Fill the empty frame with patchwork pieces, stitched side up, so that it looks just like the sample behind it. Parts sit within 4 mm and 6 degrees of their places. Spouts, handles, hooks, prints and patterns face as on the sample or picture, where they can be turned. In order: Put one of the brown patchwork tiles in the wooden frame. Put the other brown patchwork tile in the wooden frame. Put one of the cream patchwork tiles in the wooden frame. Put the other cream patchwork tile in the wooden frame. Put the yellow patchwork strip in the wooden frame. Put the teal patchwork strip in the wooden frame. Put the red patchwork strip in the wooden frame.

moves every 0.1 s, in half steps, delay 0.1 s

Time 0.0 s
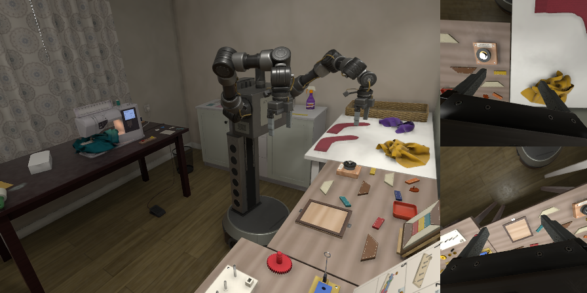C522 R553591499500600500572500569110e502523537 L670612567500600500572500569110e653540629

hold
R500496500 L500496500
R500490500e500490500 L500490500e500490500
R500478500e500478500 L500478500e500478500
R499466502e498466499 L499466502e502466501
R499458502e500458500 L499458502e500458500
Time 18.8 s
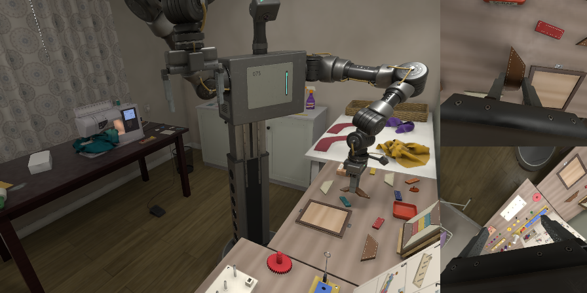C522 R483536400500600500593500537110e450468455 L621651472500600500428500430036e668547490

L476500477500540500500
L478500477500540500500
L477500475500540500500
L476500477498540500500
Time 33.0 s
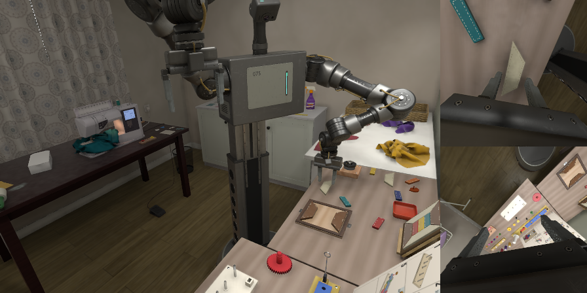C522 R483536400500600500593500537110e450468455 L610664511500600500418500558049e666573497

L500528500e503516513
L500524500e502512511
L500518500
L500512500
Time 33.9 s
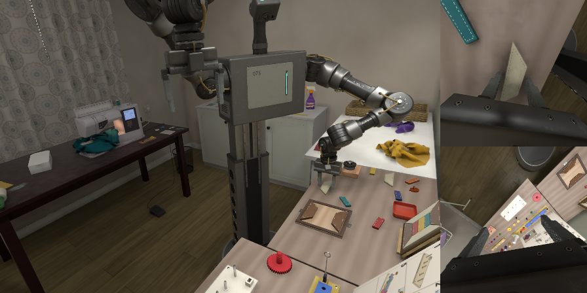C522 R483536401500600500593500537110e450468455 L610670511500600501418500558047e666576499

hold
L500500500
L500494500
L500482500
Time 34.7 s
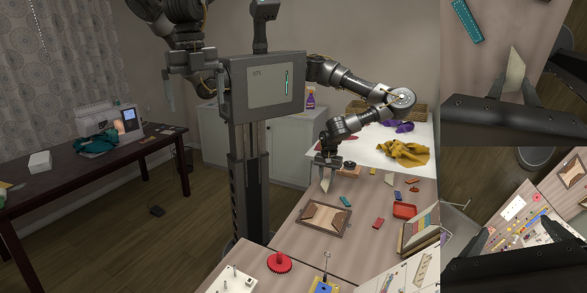C522 R483536401500600500593500537110e450467455 L609658510500600500420500560036e664567493

L478448449500536500500
L473472441500540500500e470458459
L473490440500542500500
L473498440500542500500
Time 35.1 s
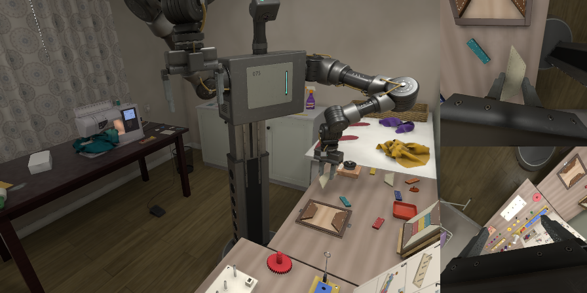C522 R483536400500600500593500537110e450468455 L604651499500600500439500579036e659558485

L473500440500542500500
L473500440500542500500
L472498439500542502500
L472500439500542502500
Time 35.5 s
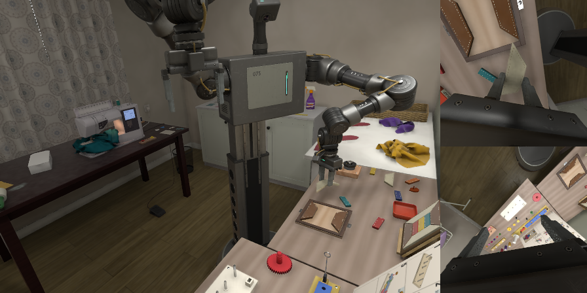C522 R483536401500600500593500537110e451468455 L599651487500600501465499594036e654556481

L473500441498542500500
L473500441498542500500
L473500441500540500500
L473500440500540500500
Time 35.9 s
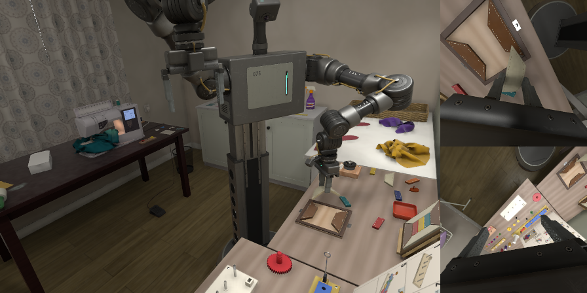C522 R483536401500600500593500537110e451468455 L593651475500600501493499600036e647555476

L473498440498542500500e464484478
L473498440498542502500e460480478
L473500441500542500500e463486480
L473500441500542500500e461492482
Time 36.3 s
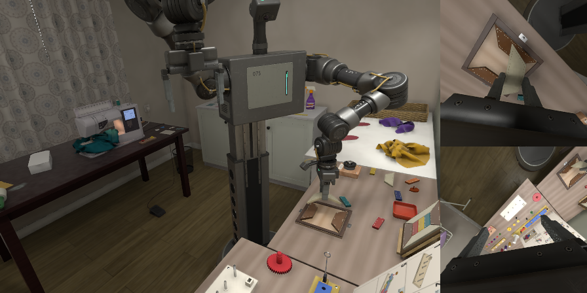C522 R483536401500600500593500537110e450468455 L588651463500600500522500598036e640552472

L473500440500542500500e457488481
L475500440498542500500
L476502446498538500500
L481504455500532500500
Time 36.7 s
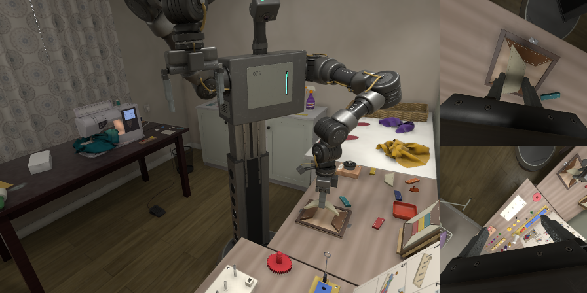C522 R483536400500600500593500537110e450468455 L583651451500600500549500587036e631550468

L486510469500522502500
L491518482500512502500
L497520493498506500500
L498514500
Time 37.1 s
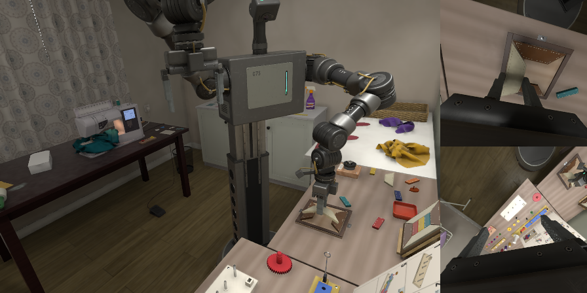C522 R483536400500600500593500537110e450468455 L580654446500600500558500581036e627551467

L500506500
hold
hold
hold
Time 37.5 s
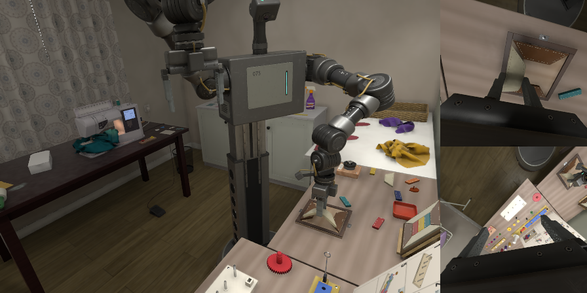C522 R483536400500600500593500537110e450468455 L580655446500600500558500581036e627552467

hold
hold
L500508502504498503500
L500516502505498503500
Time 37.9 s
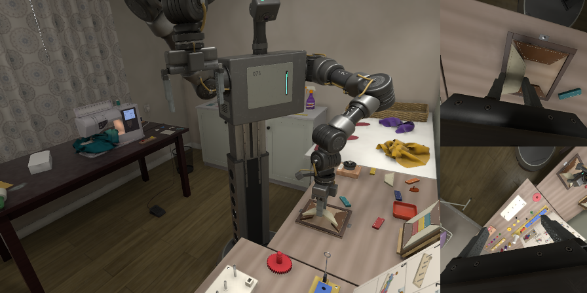C522 R483536401500600500593500537110e450468455 L580655446500600500558500582036e627552467

L502528502
L502536500
L500538500
L498534498
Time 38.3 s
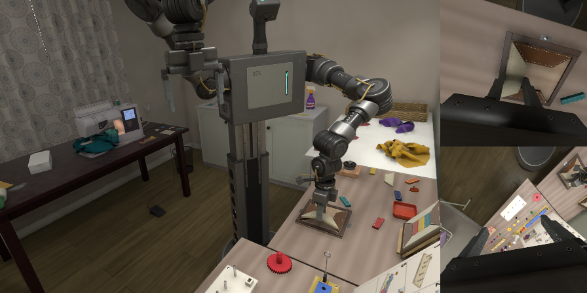C522 R483536400500600500593500537110e450468455 L581662446499600502557499582036e626557468

L498528500
L498520500
L498512500
L500508500500500500505
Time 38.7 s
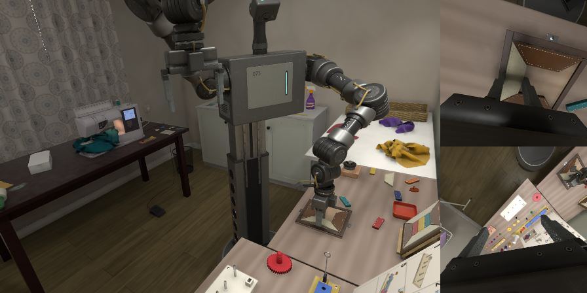C522 R483536400500600500593500537110e450468455 L580666446499600502557499582036e624560468

hold
hold
hold
L500498500
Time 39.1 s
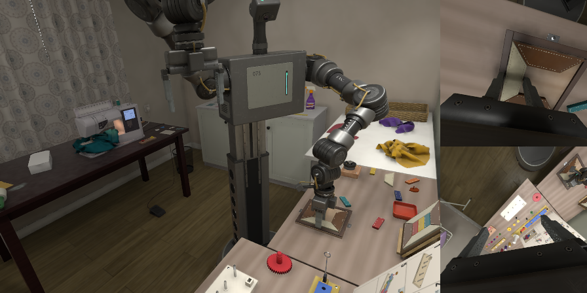C522 R483536400500600500593500537110e450468455 L580667446499600502557499582041e624561468

L500488500
L505476503500498500500
L523464515500490500500
L547462532500480500500
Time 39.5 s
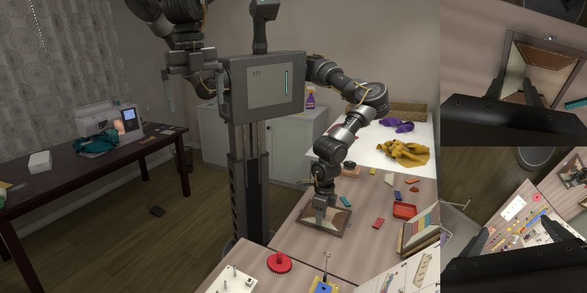C522 R483536400500600500593500537110e450468455 L582663447499600502555499583041e627558468

L572474549500470500500
L588490561500464500508
L595498564500460498500
L593500564500458498500
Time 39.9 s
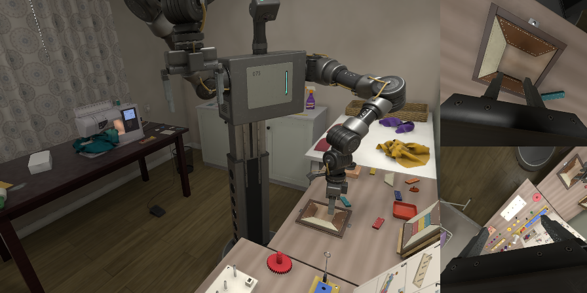C522 R483536401500600500593500537110e450468455 L598659458499600501534499594049e646555476

L591500565500458498500
L593500566500460500500
L595500566500460500500
L595500566500460500500
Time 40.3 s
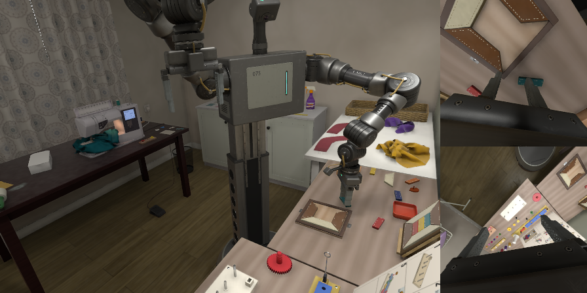C522 R483536400500600500593500537110e450468455 L617659471499600501506500600049e665556489

L595500566500460498500
L593500564502460498500
L595500564502458498500e571484592
L595500564500458500500
